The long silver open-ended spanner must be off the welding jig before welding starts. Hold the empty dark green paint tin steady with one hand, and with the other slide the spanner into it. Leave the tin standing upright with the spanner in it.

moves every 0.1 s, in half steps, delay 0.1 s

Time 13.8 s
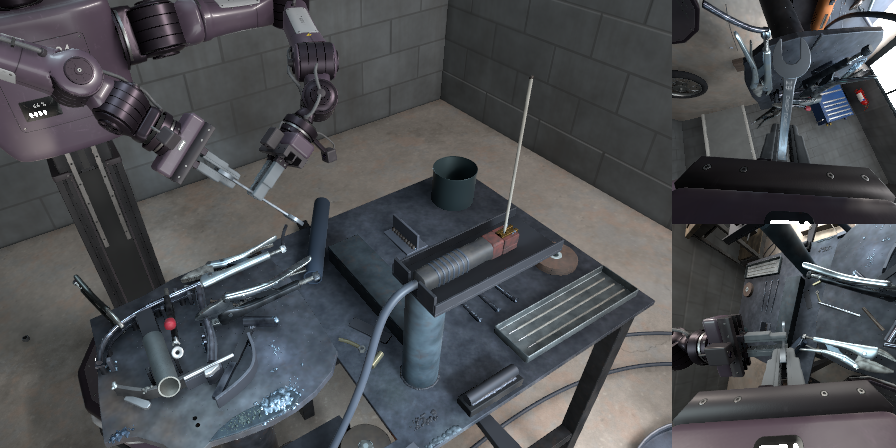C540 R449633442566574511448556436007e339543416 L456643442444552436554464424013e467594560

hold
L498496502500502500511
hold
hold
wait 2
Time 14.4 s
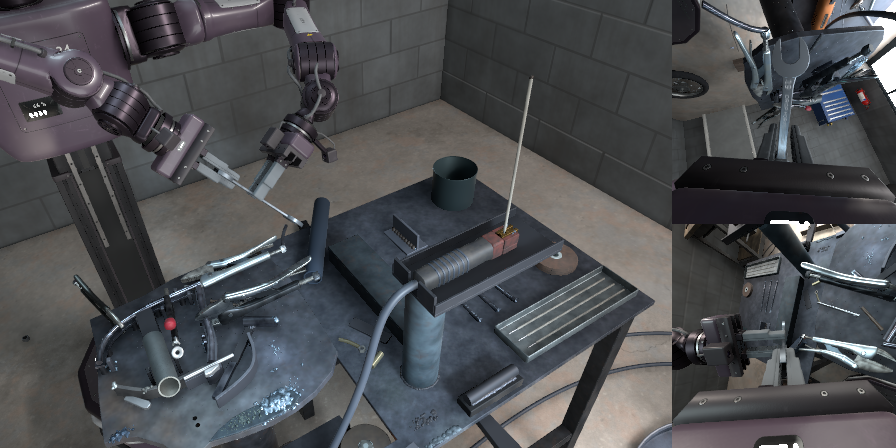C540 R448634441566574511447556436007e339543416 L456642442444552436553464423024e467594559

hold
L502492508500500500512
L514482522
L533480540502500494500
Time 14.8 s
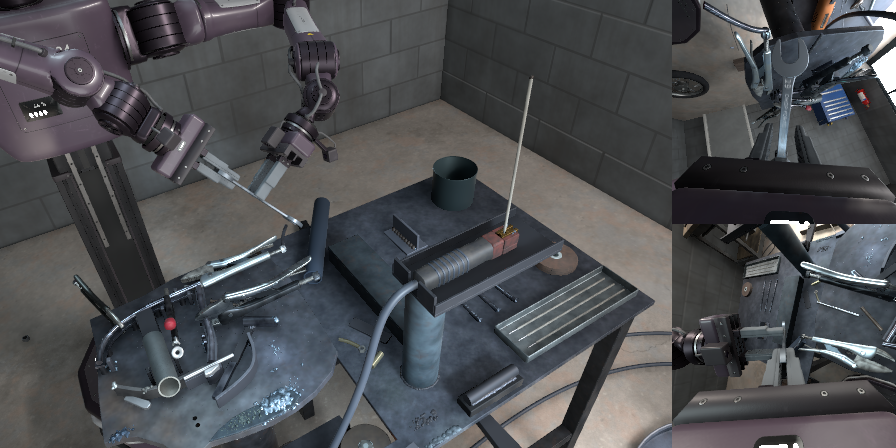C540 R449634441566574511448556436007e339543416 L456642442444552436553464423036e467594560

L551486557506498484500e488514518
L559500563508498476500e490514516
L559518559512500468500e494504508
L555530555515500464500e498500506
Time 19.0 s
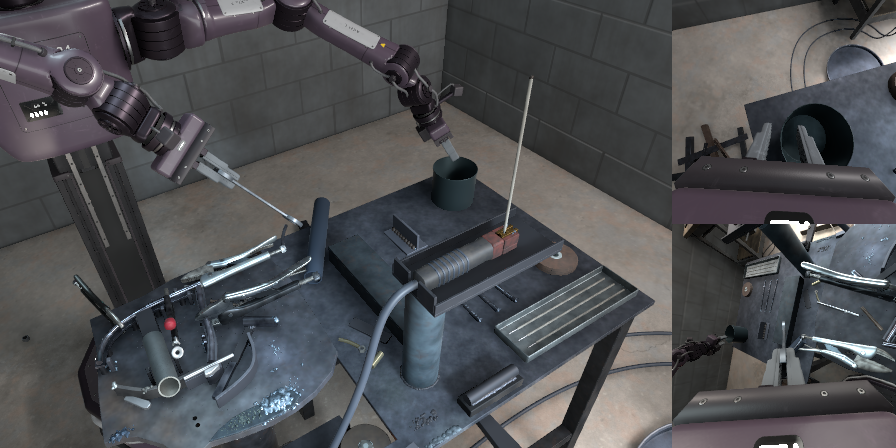C540 R449634441566574511448556436007e339543416 L567690545549587508515500401036e468593558

L496536500
L494524500
L496510502
hold
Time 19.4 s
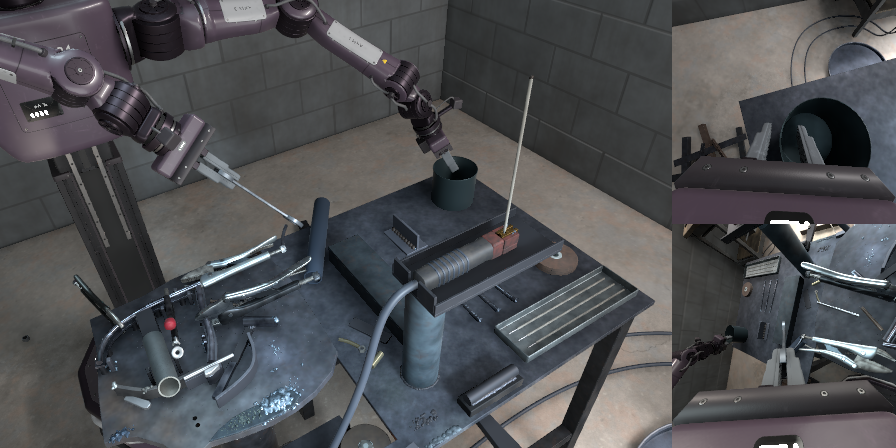C540 R449634441566574511448556436007e339543416 L567698545549587508515500401036e470595553

hold
L496496500
L496496500500500500464
hold
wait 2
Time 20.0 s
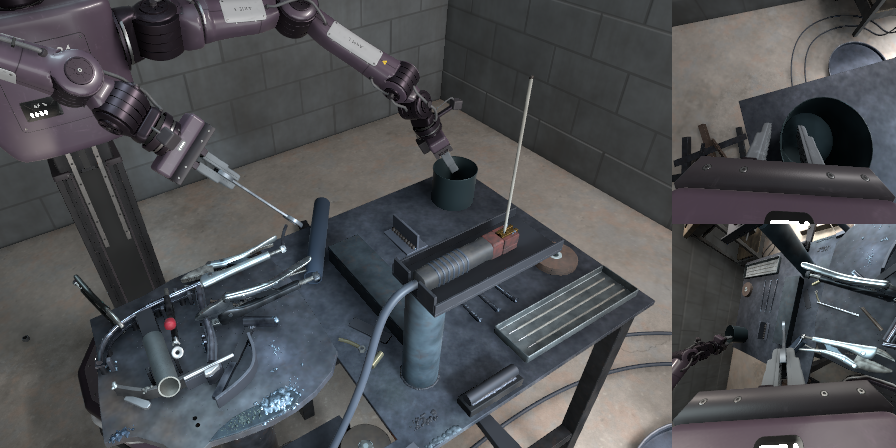C540 R449634441566574511448556436007e339543416 L567698545549587508515500401035e471595553

hold
hold
hold
hold
hold
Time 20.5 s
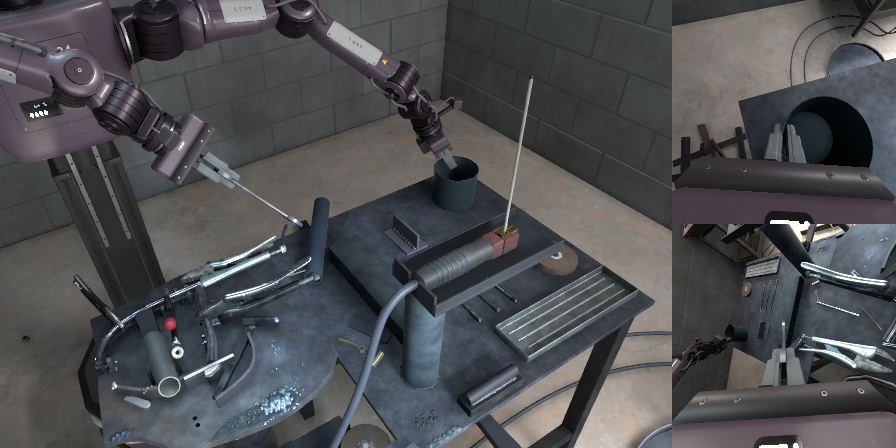C540 R449634441566574511448556436007e339543416 L567698544549587507516500401005e470595553

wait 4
L496498504
hold
hold
hold
R496496502502502500500 L498476500
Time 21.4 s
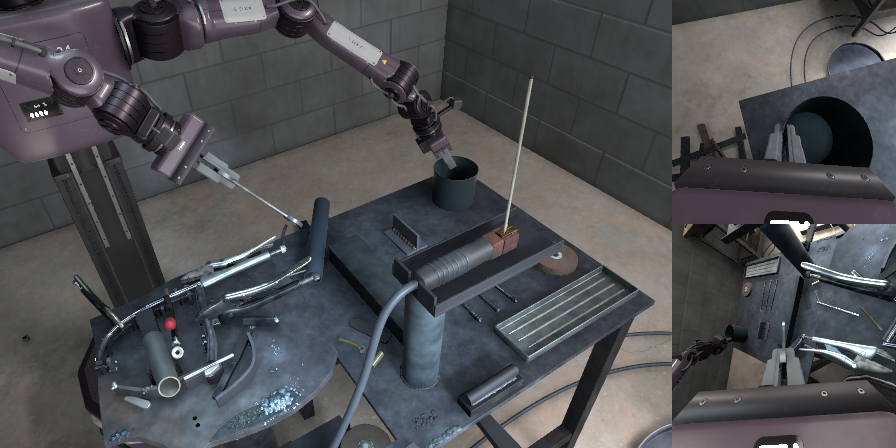C540 R449634441566574511448556436007e339543416 L567698545549587507516499401005e470595553

R496496502504502500500 L496452500
R494494502506502500500 L490424494500502500500
R490494502508502500500 L482406486498506500500
R490492502512502500500 L464410465498516500500
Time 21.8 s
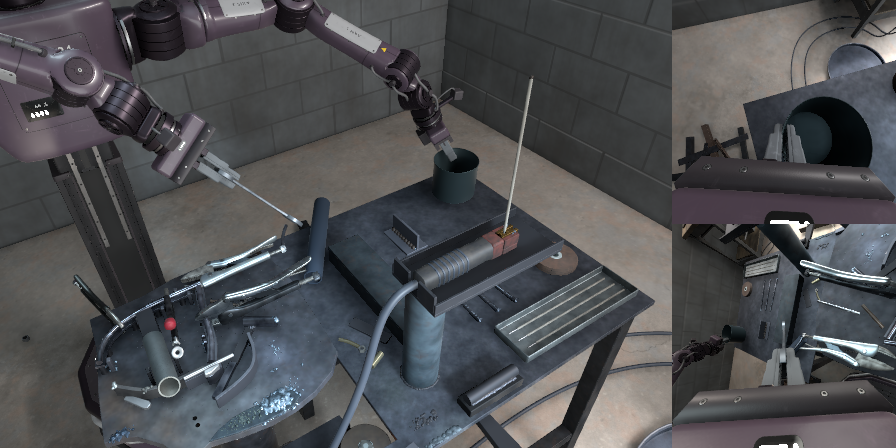C540 R449633442565575512446557438007e339543415 L567689544549587508515501401005e468593559

R490492502514502500500 L445428445500524500500e461498551
R492492502514504502500 L433454431500530500500e465506544
R490492504516504502500 L427476423498534500500
R492492504516504500500 L423488421498536500500
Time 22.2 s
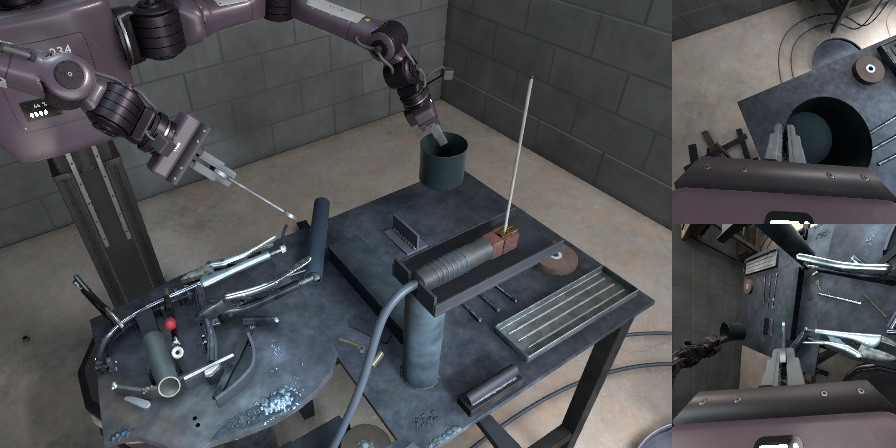C540 R447632442565574518444562445007e336545412 L556674534550587500498501400005e459592571

R490490504516504500500 L419492419500538500500
R490490504516504502500 L417492417500538500500
R490492504516504502500 L417492419498536500500e488500514
R490492504514504502500 L419492421498536502500e492508508
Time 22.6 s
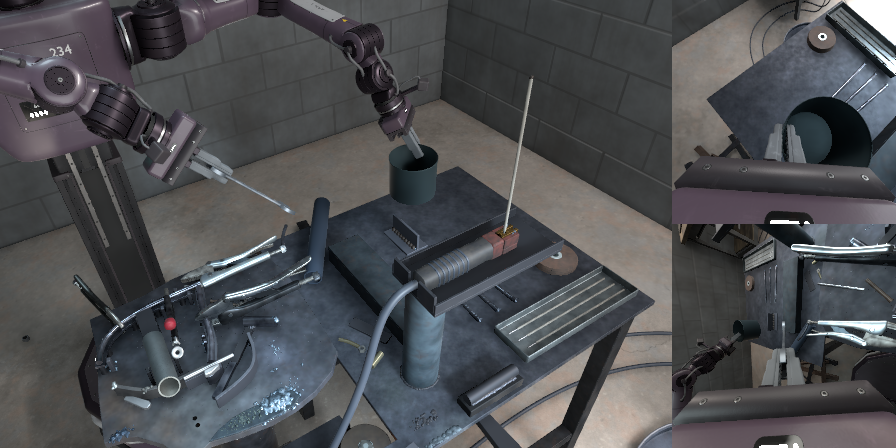C540 R446631443564573525441567455007e333547408 L539672516548587486471501404005e453591576

R492492504514502502500 L419492421498538502500
R492492504512502500500 L417494421498536500500
R494492502510502500500 L417494421500536500500
R494494502508502500500 L417492421500536500500
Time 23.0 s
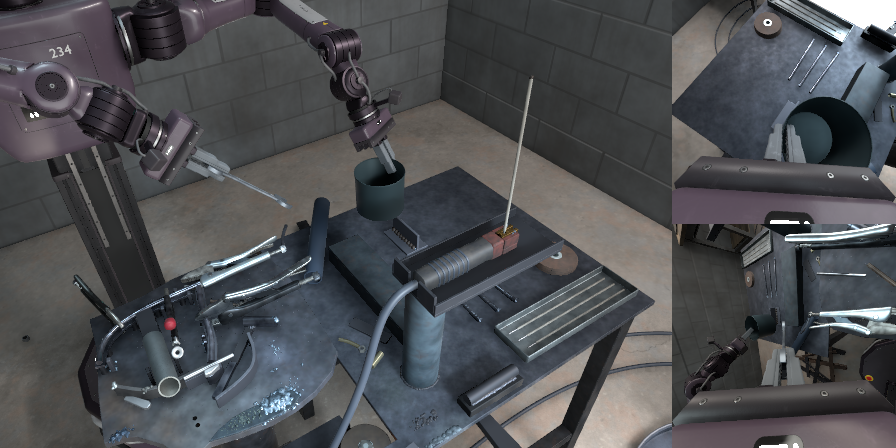C540 R445630443563571531439570463007e331549406 L522671499542586473446500416005e451591578

R494496502506502500500 L419492423498534500500e514504488
Re504498502 L419494423498532502500e520508480
L417494425500530502500e528504474
R498496500 L419496425500528500500e532500466
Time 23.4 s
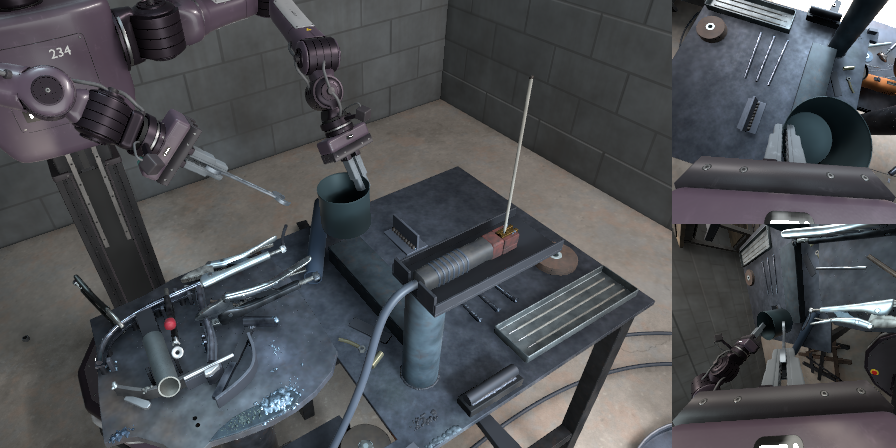C540 R444629443563570534438571467007e330550405 L505670481534587463426500433005e454592575

L423498429500526500500e535502462
L437496441498522500500
L455498461498514500500
L474498482500508502500
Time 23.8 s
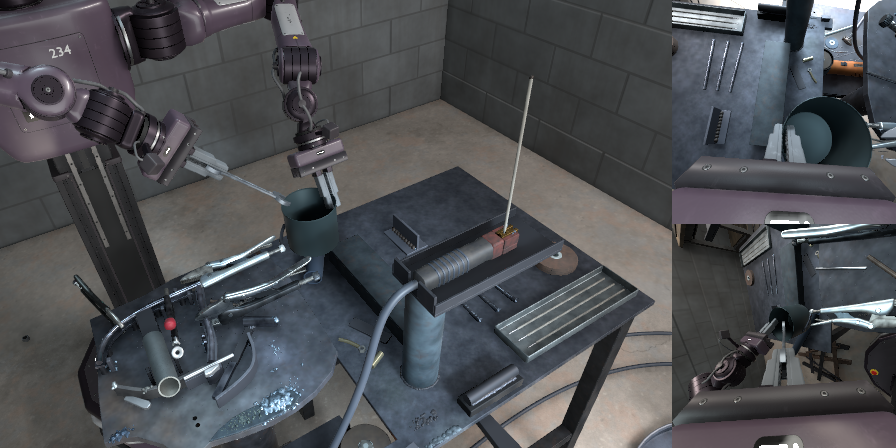C540 R444629443563570534438571467007e330550405 L489670466526587457414500449005e461592568

hold
hold
hold
R506514506
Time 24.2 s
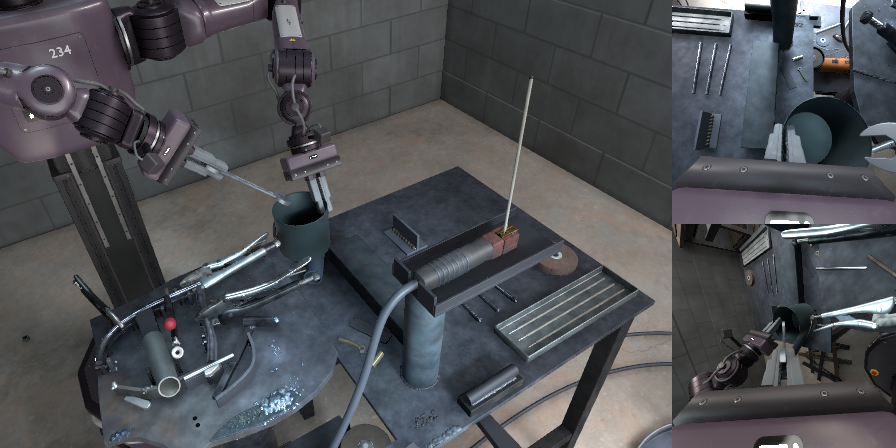C540 R444629443563570533438571467007e330550405 L486670464524587456412500452005e462592567

R514530510
R522546514
R528556516
R530562518
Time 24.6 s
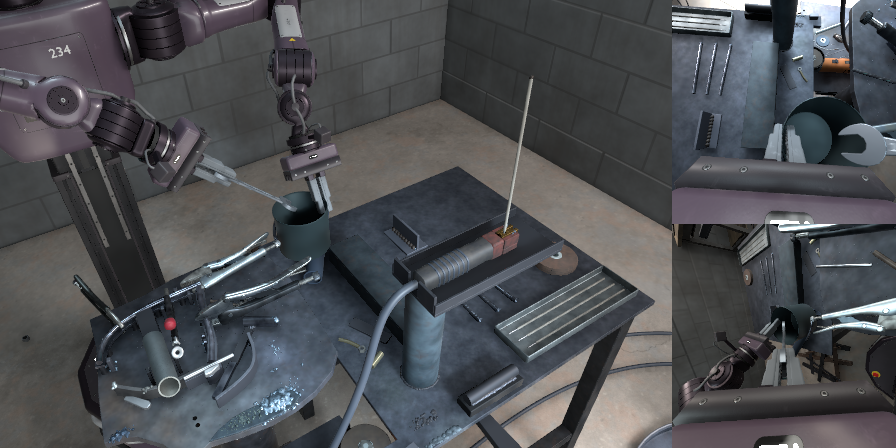C540 R447635445563570533438571467007e336553405 L486670464524587457413500452005e462592567

R530560518
R526554516
R524548514
R518536512
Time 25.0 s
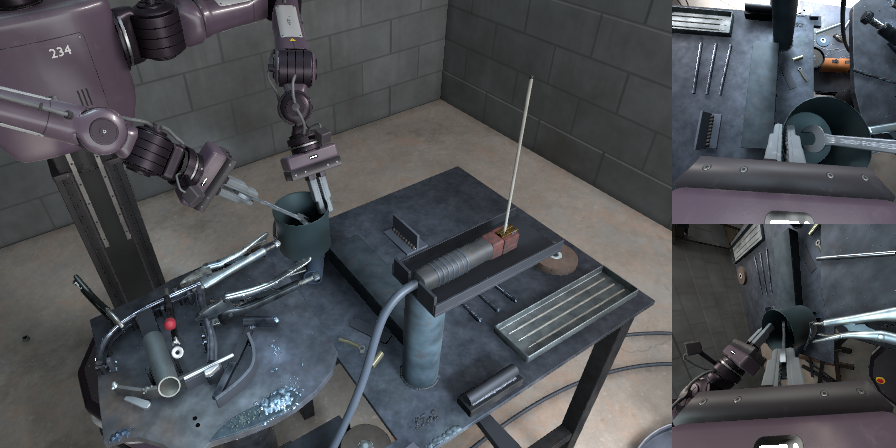C540 R455649449563570534438571467007e347562407 L486670464524587457413500452005e462592567

R512526508
R508520506
R506518506
R504508504
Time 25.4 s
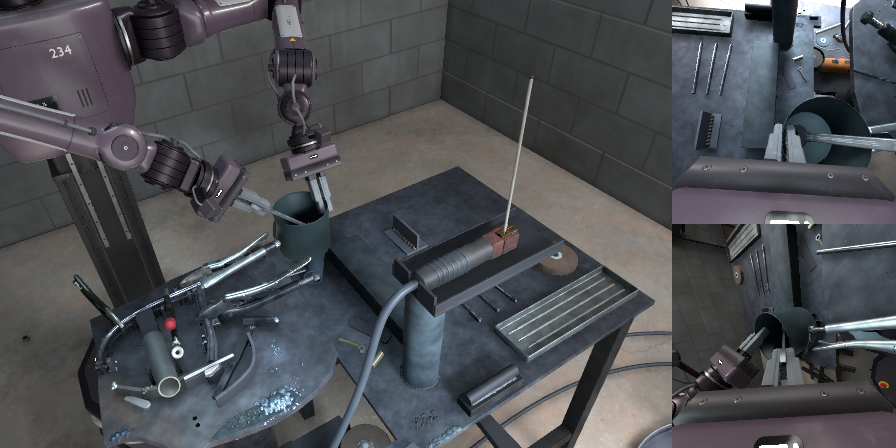C540 R458656451563570534438571467007e352568408 L486670464524587456413500452005e462592567

hold
hold
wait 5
R498498500500500500517
hold
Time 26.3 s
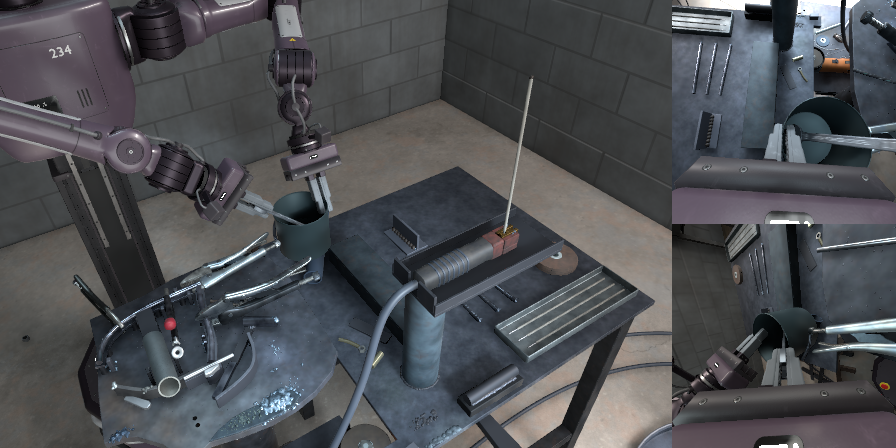C540 R459658451563570533438571467007e353569409 L486670464524587456413500452005e462592567

hold
hold
hold
R496498500
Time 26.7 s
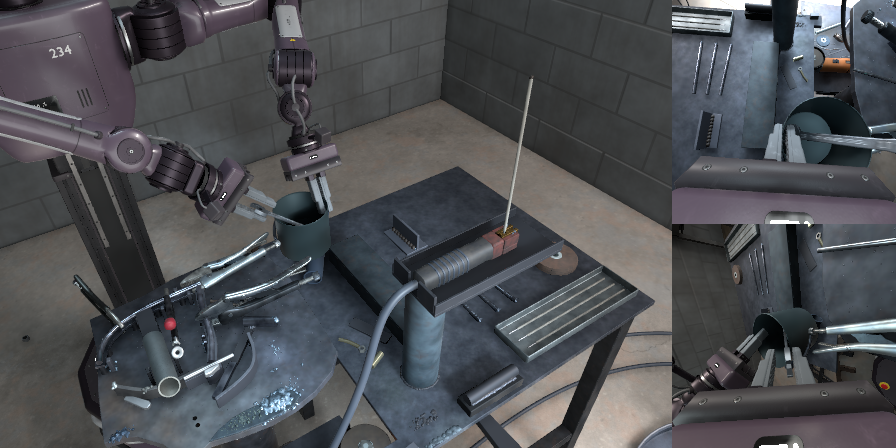C540 R460658451563570533438571467024e353569409 L486670464524587457413500452005e462592566

R488490496
R476476490
R460456481
R442438473
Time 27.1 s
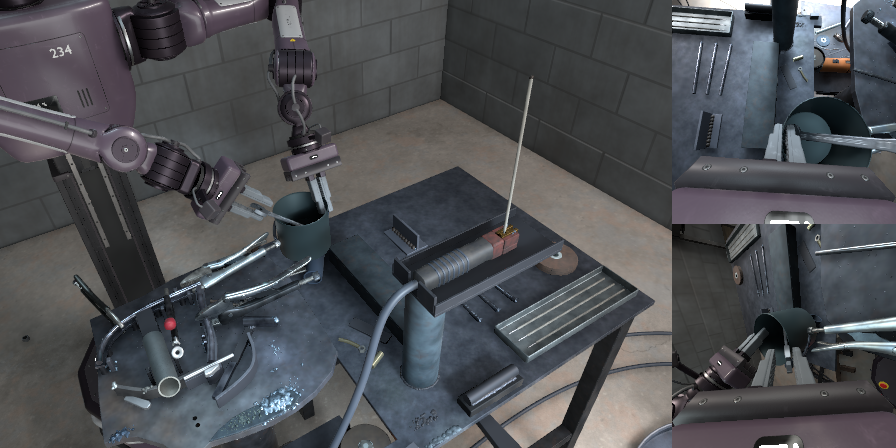C540 R458655450563570533438571467024e351567408 L486670464524587457413500452005e462592566

R440436473 L504496508498496500500
R452450479 L520496522498492500500
R470470488 L541496543500486500500
R488488496 L561496563500478500500
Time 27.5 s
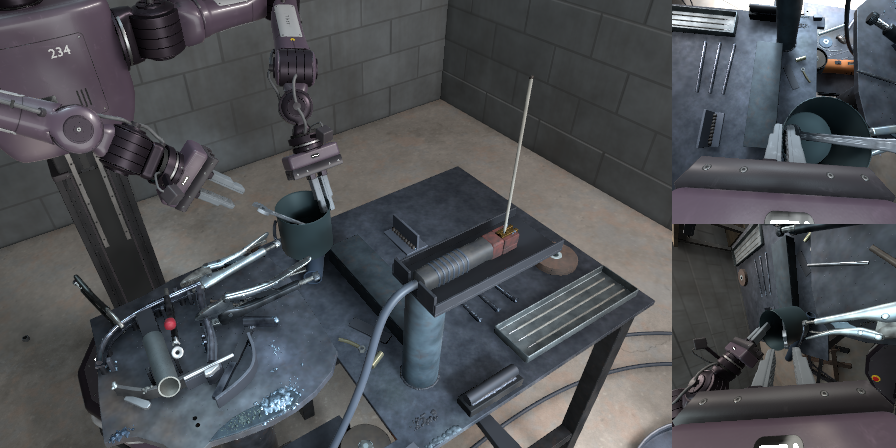C540 R446643444563570533438572467024e338557404 L488670466526587457414500449005e461592568

Re504502500 L573498575498474500500e472502532
L575498577498472500500e472504530
L575498577500468500500e480502518
L575500577500466500500e488500514
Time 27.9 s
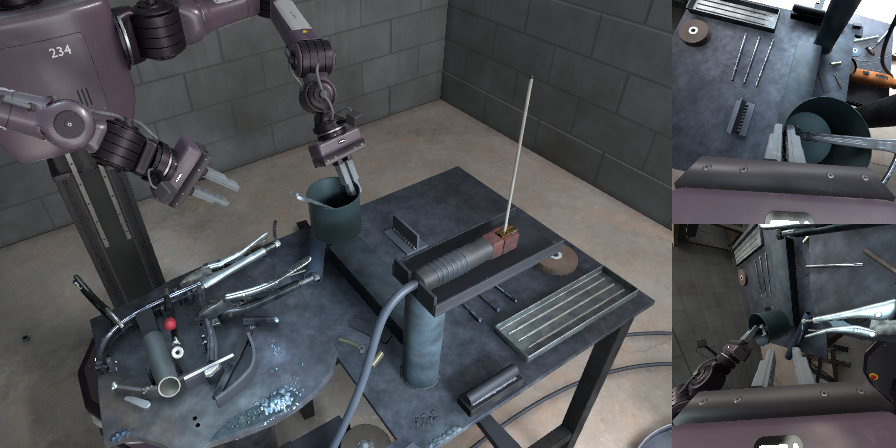C540 R445642444563570533438571467024e336556403 L504670481533586462425500434005e454591575

L575500577500466500500e492498508
L575500579500466500500e496500506
L575500579498466500500e498502502
L575502579498464500500e504500496
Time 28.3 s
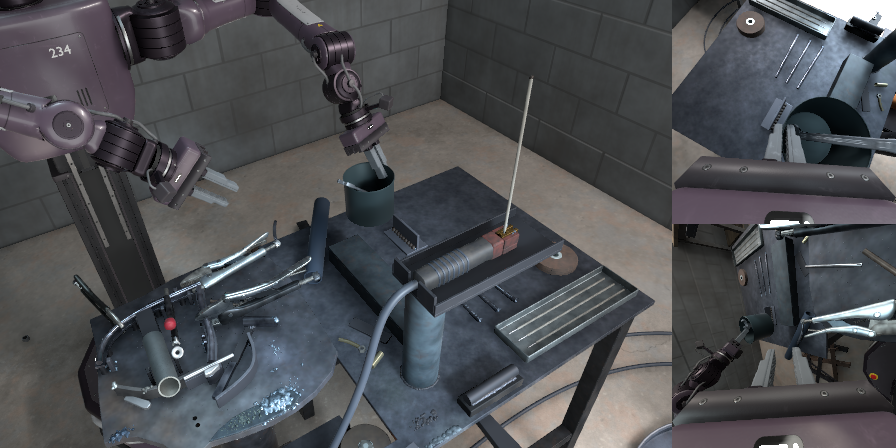C540 R445642443563570534438571467024e336556403 L521671498542587472444500417005e452591578

L575502581500464500500e510502490
L573502579500464500500e516500486
L573502577500464500500e522500482
L573500577500464500500e524504476
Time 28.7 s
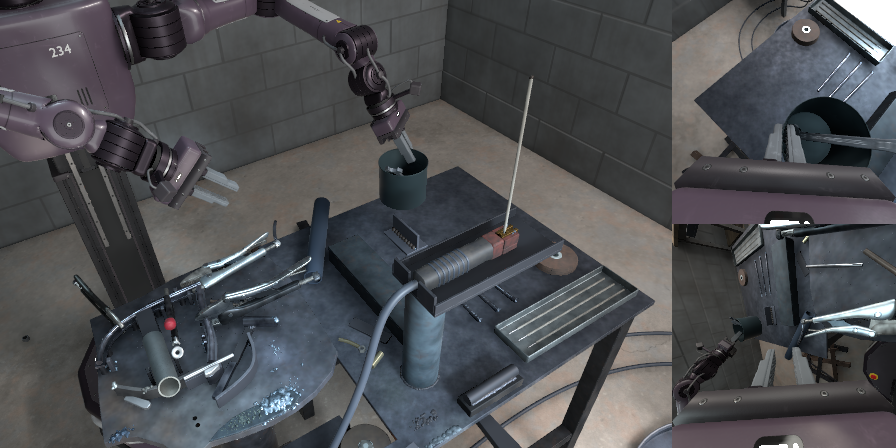C540 R445642444563570533438571467024e336556403 L536672513547587483466500406005e453592576

L573500579500464498500
L573500579500464498500
L569508577500466500500
L565522571498468500500
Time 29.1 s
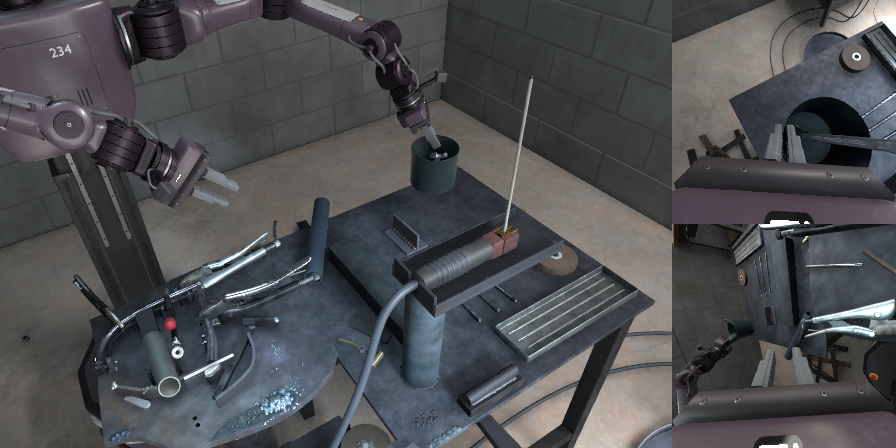C540 R445642444563570533438571467024e336556403 L553673531550587497493500400005e459592571

L549548555498474498500
L526576528500486498500
L508582510
L498568502
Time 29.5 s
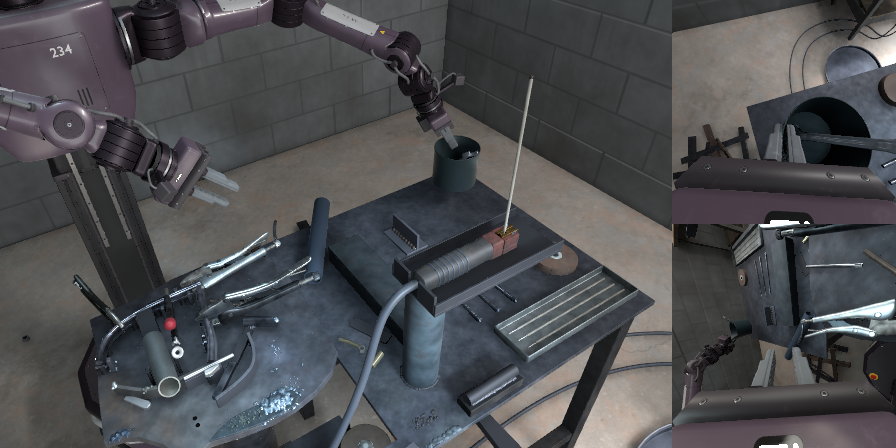C540 R445642444563570533438571467024e336556403 L566682544549587507515500401005e467593560

L492548500
L492530498
L494514500
L494504500
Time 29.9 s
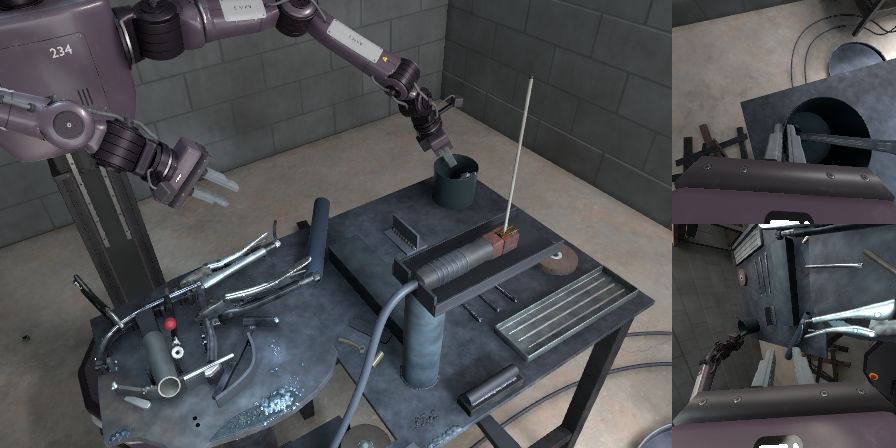C540 R445642444563570533438571467024e336556403 L567697545549587508515500401005e470595553

R498498500
hold
hold
L496500498502500500523
hold
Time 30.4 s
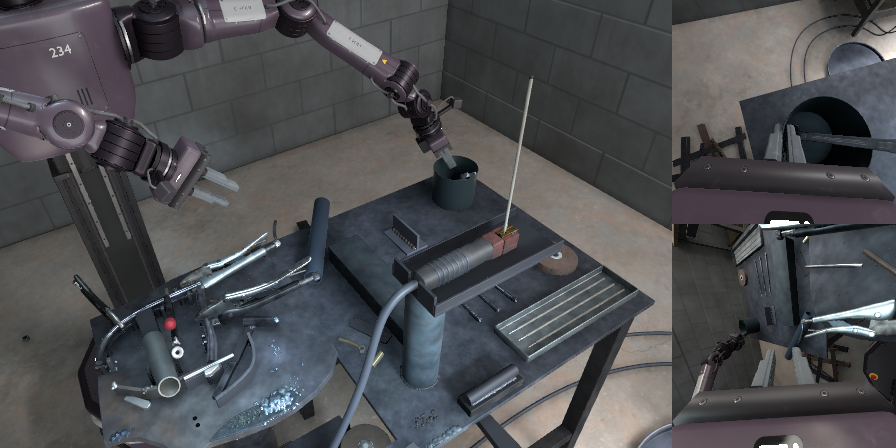C540 R445642443563570533438571467024e336556403 L567698545549587507515499401005e470595553

hold
L498500500
hold
hold
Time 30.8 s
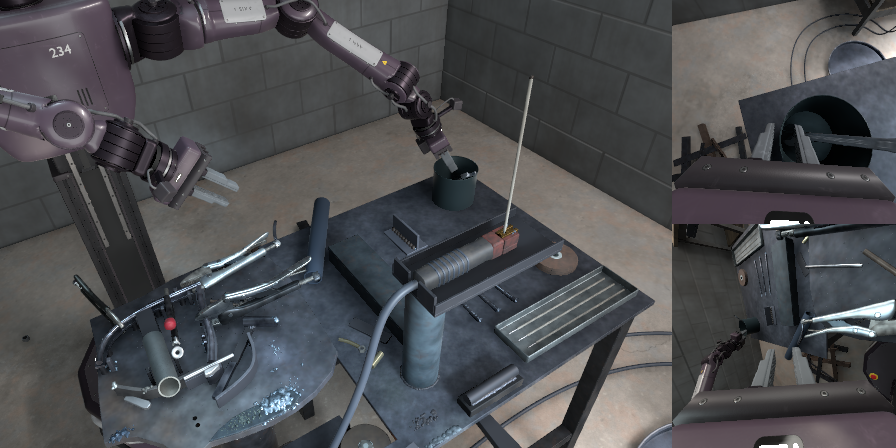C540 R445642443563570533438571467024e336556403 L567699545549587507515500401028e471595552

L496486502
L496474502
L496454500
L496434500
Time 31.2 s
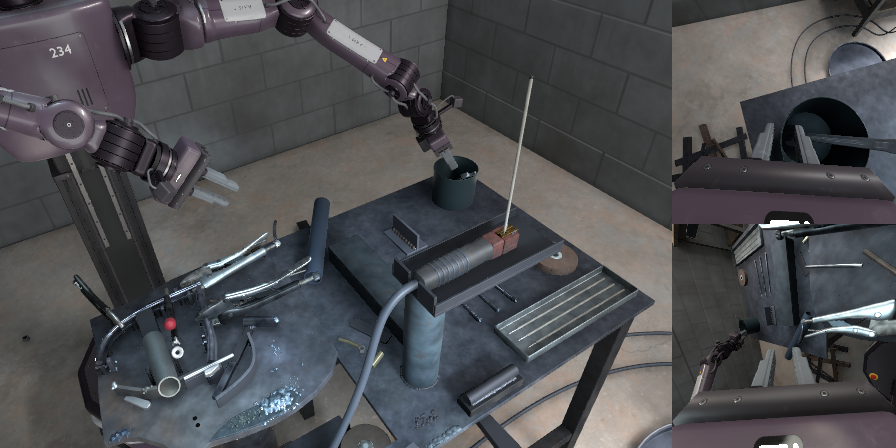C540 R445642443563570534438571467024e336556403 L567696545549587508515500401028e470595554

L496422502
L496420502
L498430500
L498448498
